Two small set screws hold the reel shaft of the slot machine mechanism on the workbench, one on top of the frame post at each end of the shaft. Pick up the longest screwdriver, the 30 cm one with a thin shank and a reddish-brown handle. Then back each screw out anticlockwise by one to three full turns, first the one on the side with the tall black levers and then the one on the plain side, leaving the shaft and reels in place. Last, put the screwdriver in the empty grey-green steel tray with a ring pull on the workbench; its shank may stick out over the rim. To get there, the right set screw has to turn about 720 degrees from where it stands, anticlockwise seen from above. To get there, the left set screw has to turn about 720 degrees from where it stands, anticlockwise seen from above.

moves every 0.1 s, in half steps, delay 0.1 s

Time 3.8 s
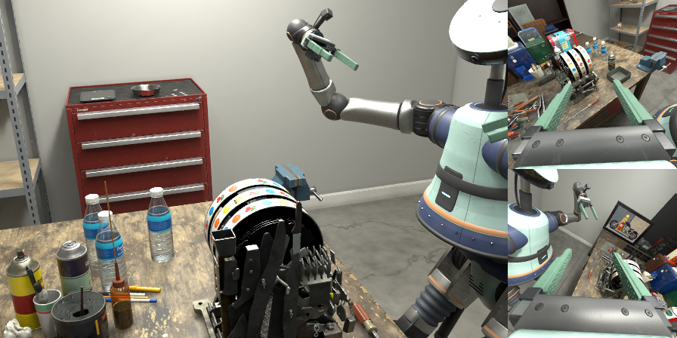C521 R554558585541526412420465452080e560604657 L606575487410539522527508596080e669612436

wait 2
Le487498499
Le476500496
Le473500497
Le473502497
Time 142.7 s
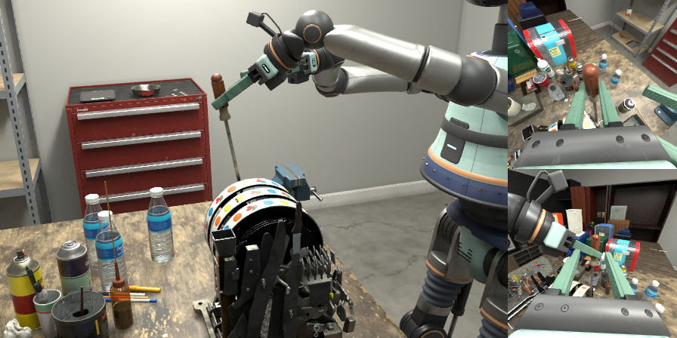C521 R495552513423509436437508577048e550576616 L479562500423559523522492597022e592550480

hold
hold
L497502503
L497494503
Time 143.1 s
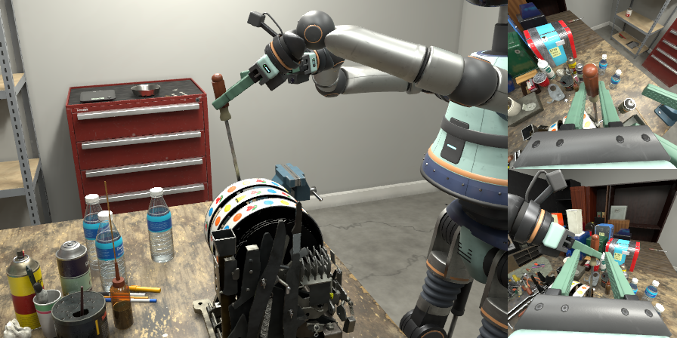C521 R495552513423509436437508577048e550576616 L479562500422559523522492597022e592550480

L500494503
L504494501
L506500500
L503504500
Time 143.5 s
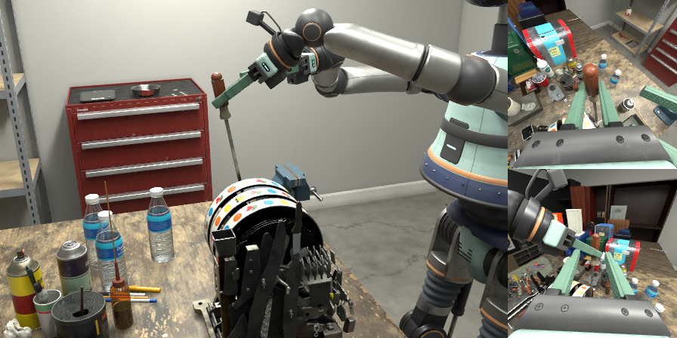C521 R495552513423509436437508577048e550576616 L479561501423559523522491597022e592549481

L499506499
L496504499
L491506497
L490506496
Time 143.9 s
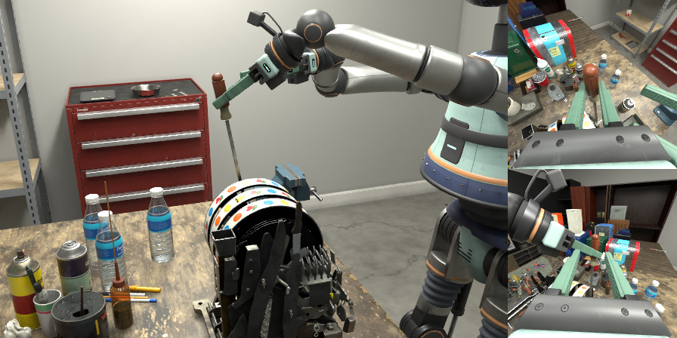C521 R495552513423509436437508577048e550576616 L479561501423559523522491597022e592549480

L493504496
L494502497
L497504497
L500506500
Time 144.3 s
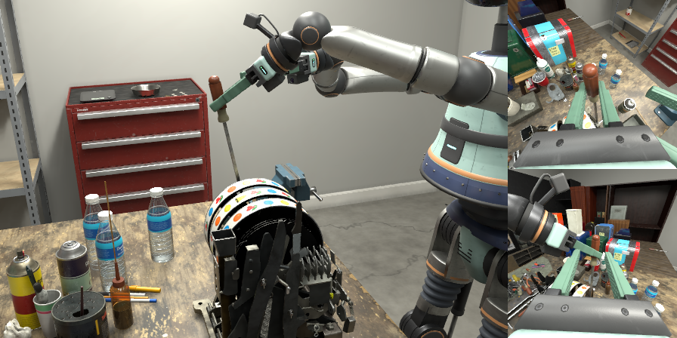C521 R495552513423509436437508577048e550576616 L478562500423560523522491597022e591550483

hold
hold
hold
L499502501
L499500501
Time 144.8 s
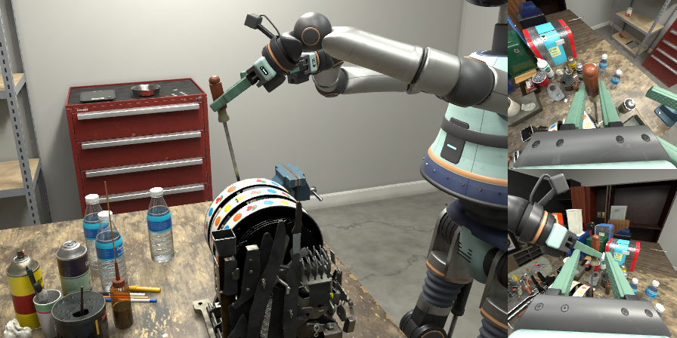C521 R495552513423509436437508577048e550576616 L478562500423559523522491597022e592550482

L499504501
L501508501
L503508500502498507500
L503508500503498514500
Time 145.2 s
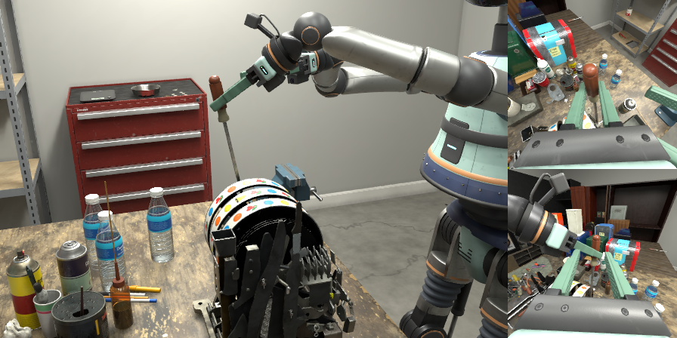C521 R495552513423509436437508577048e550576616 L478562500423559523522491597022e592550481

L503508500503500520500
L504506501505500524500
L504506501506498528500
R497502497 L506506500506498528500
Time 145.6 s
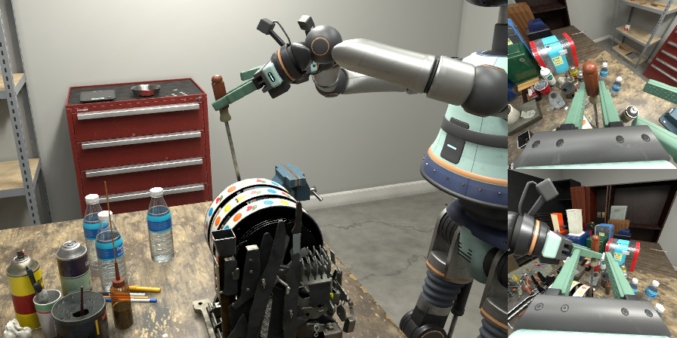C521 R495552513423509436437508577048e550576616 L479562500415547523522492597022e597552470

R486502489 L507506501506500528500
R473506480 L507506501508500529500
R462508467 L506506503506500528500
R457508464 L504506504505500524500
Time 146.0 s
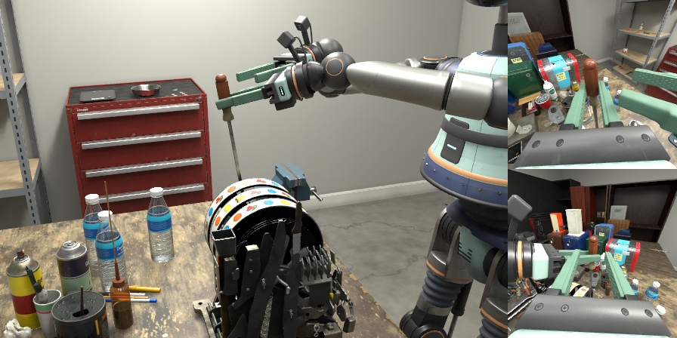C521 R492552511423509436437508577048e550575614 L480561500406525523522493597022e602556461

R459506467 L502506504505500518500
R467506474 L500506503505500515500
R484504485
R496502496
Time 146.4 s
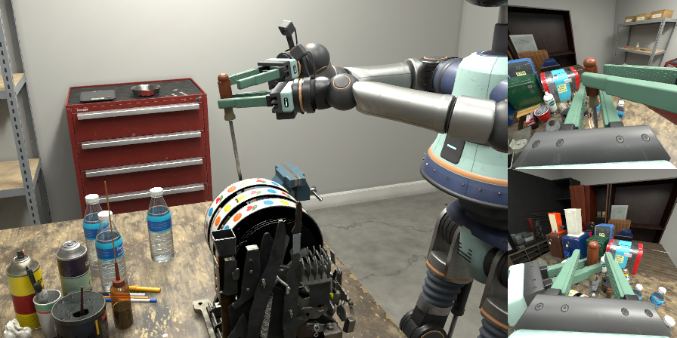C521 R484554504423509436437508577048e552574605 L481561501403509523523494597022e603565458

hold
hold
R493502496500500500488 L499504499
R488502492 L499500499
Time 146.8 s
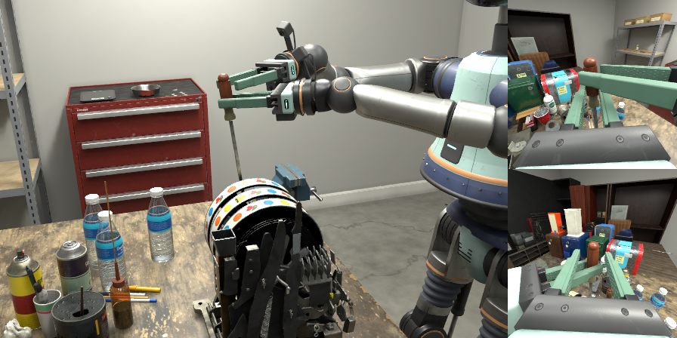C521 R484554504423509436437508577048e552574605 L481561501403508523523494597022e603566458

R487502488 L499498499
R488502489 L500500500
L501504501
R499500499 L503508503
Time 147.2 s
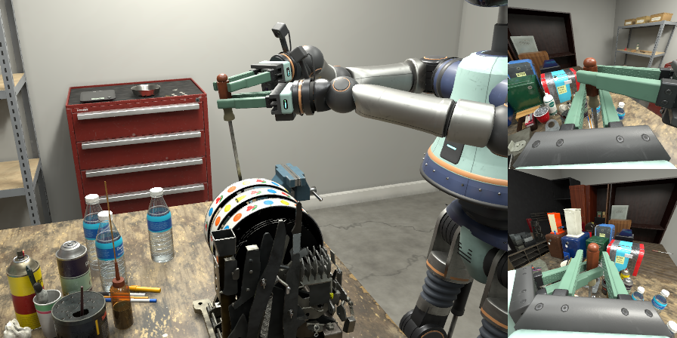C521 R481555502423509436437508577036e552573602 L480561500403509523523493597022e603566458

hold
hold
hold
hold
L499504499
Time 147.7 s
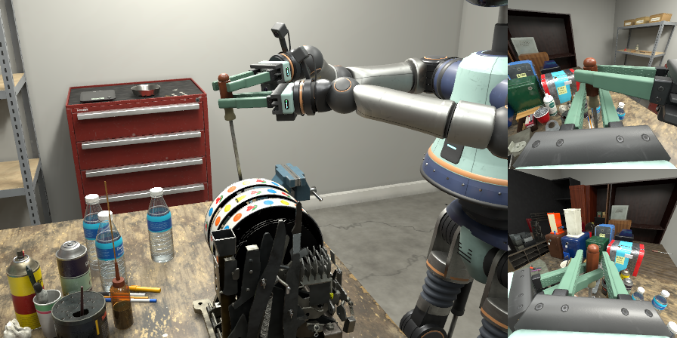C521 R481554502423509436437508577036e552573602 L481561501403508523523494597022e603566458

L497498497
L498498496
hold
L503502500
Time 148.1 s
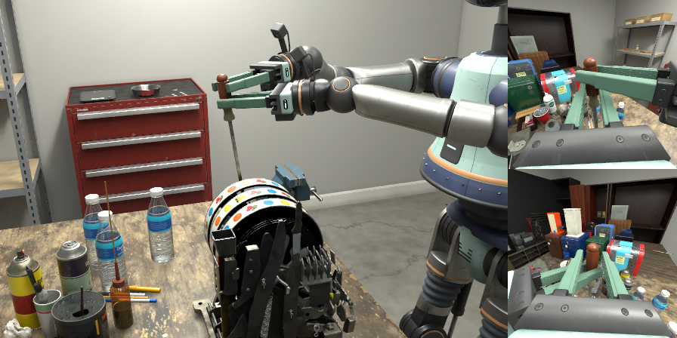C521 R481555502423509436437508577036e552573602 L480561500403509523523493597022e603566458

L503508503
hold
hold
hold
R499502499500500500497 L499502499
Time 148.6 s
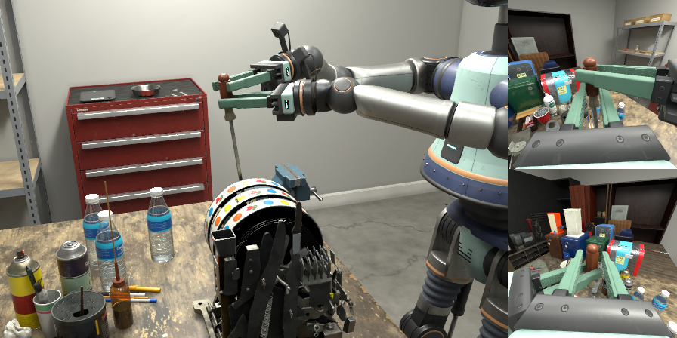C521 R481554502423509436437508577036e552573602 L481561500403508523523493597022e603567458

L497496497e503486500
Le503486500
hold
L503502503
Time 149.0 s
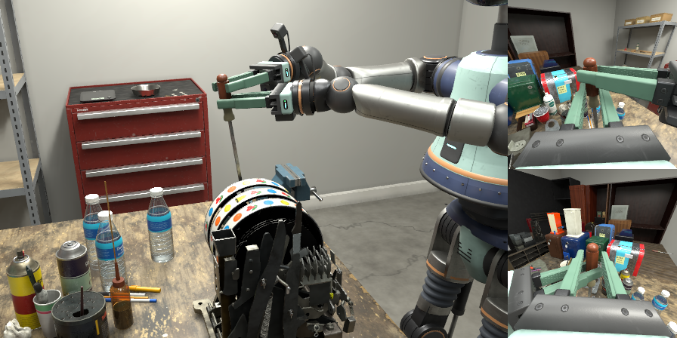C521 R481555501423509436437508577033e552573602 L480561500403509523523493597022e603565458

L503506503
L501508501
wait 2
L499504499
L497498497
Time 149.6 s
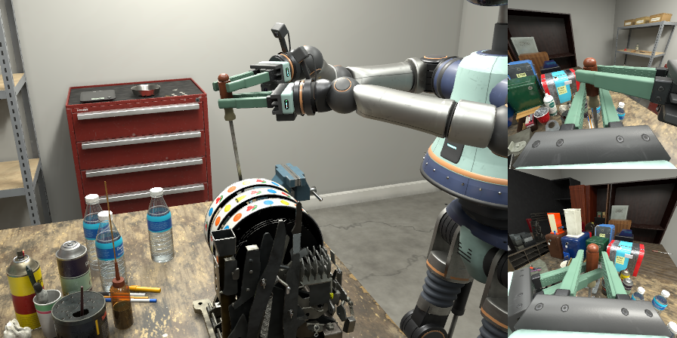C521 R481555501423509436437508577033e552573602 L481561500403508523523493597022e603566458

L499496499
L501498499499502501500
L503502500
L501508501
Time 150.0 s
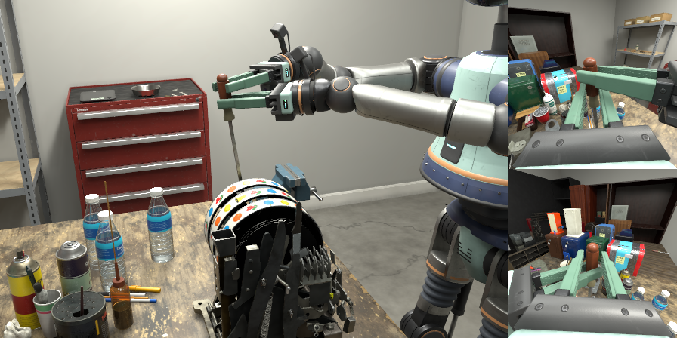C521 R481555501423509436437508577033e552573602 L481561500403509524523493597022e603565458

L500508503
hold
hold
R480504495501500493500 L482516499501500490500
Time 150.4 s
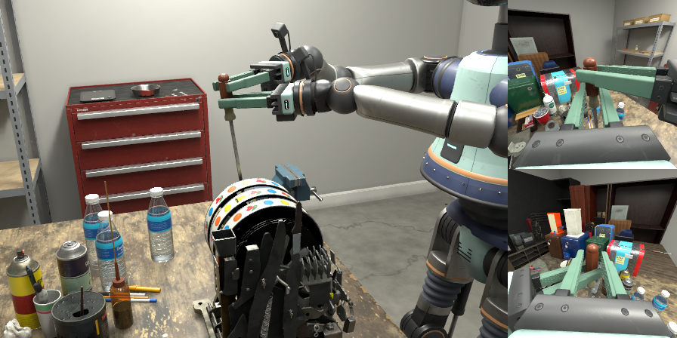C521 R481554501423509436437508577033e552573602 L481561500403508524523493597022e603566458

R466508492502500486500 L467518497501500484500
R474506495503500489500 L474512495501498487500
R490502499 L489504495
L497504497500504497500e503476506
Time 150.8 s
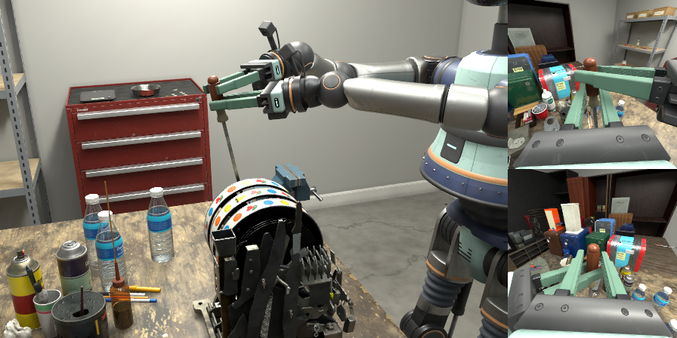C521 R476556501424515437438511577033e553570598 L477561500404514524522491597022e601559462

L500504497501508499500e503478503
R500500500 L500506500501510499500e498518496
L502508504501514501500e494556492
L503510503501512501500e496550493
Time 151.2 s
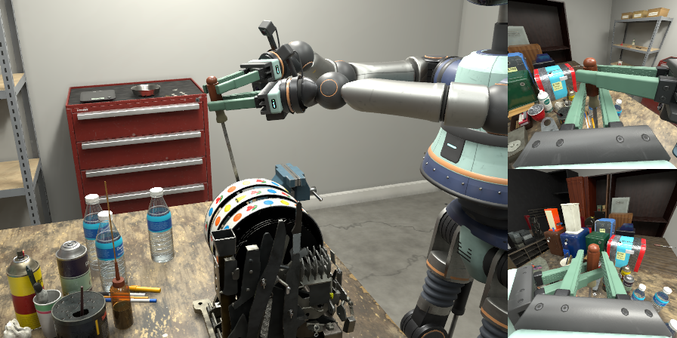C521 R476555501424515437438511577033e553569598 L476561500406515529528489595022e601558462

L503510500501506501500
L501510501
hold
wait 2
L499504501497496497500
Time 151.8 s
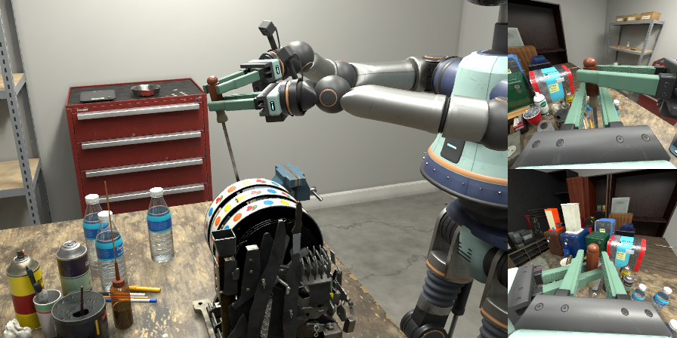C521 R476555500424515437438511577033e553570598 L477561500406513533532489594022e600564461

L499498499497492497500
L500496497e503474503
L501496499499498499500e504482501
Le503492500
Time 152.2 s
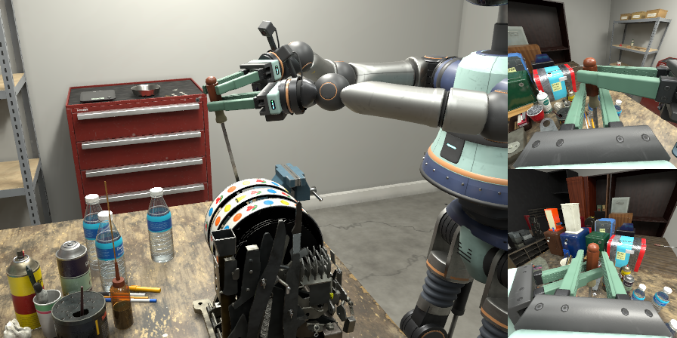C521 R476556501424515437438511577033e553570598 L476561499405514529528489595022e601560462

L503496503499500501500
hold
hold
L500496500499500501500
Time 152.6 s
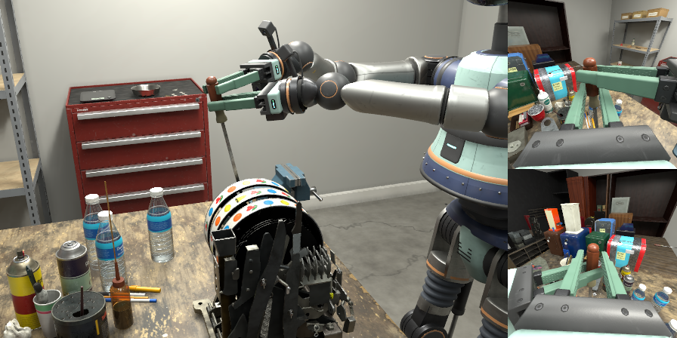C521 R476555500424515437438511577033e553569598 L476561499405514529527490596022e601559462

L500496500496498502500
hold
hold
hold
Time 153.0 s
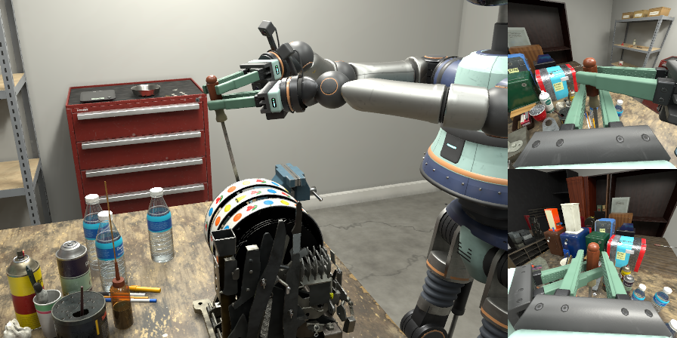C521 R476555500424515437438511577033e553569598 L476561499405514527526491596022e601559462

hold
hold
hold
L504498504
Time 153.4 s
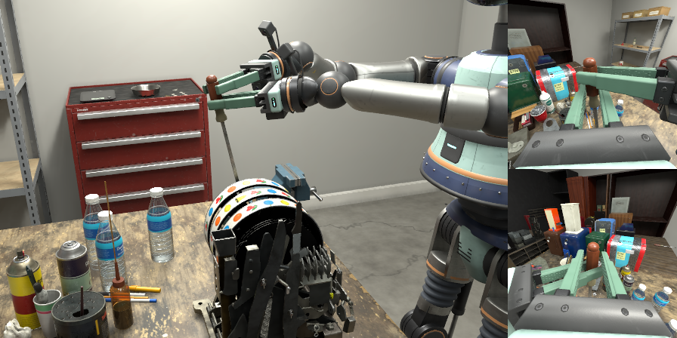C521 R476556500424515437438511577033e553570598 L476561499405514527526492596022e601559462

L507496507
L506498505
L503502503501500499500
L499504499
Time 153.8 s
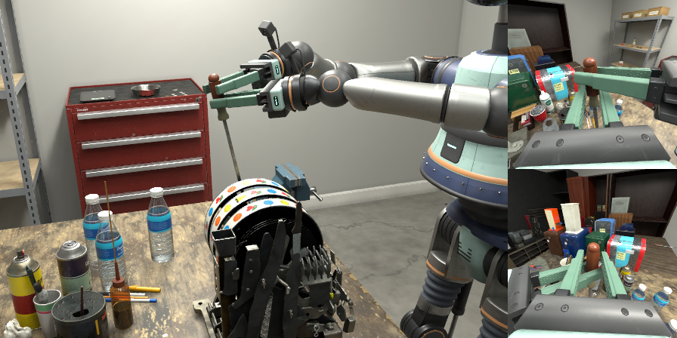C521 R476555500424515437438511577033e553570598 L477560500405514527526492596022e601559461

L494506497
L491508497
L491508497
L497508497
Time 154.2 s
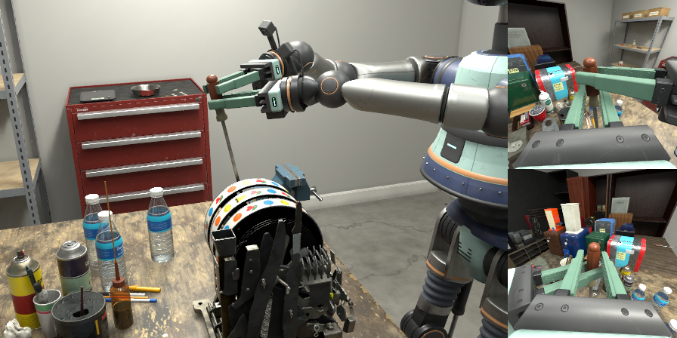C521 R476555500424515437438511577033e553569598 L476561500405515528526490596022e601559462

L501506499
hold
L500506500
hold
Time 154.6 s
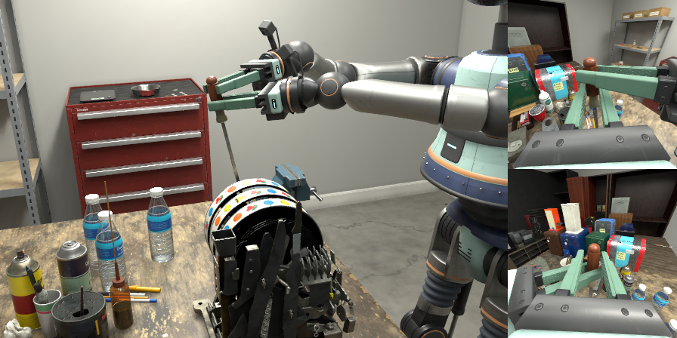C521 R476555500424515437438511577033e553570598 L476561500405514527526490596022e601559462

hold
L500508500500506500500
L500508500503512500500
L499506501503514500500
L500506503503516500500
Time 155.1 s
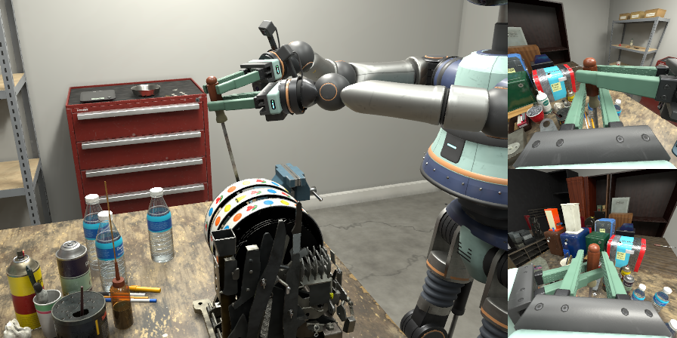C521 R476555501424515437438511577033e553570598 L476561500406514531530489595022e600560462

L503504503503518503500
L504504501503516503500
L504504501501512501500
L503504503
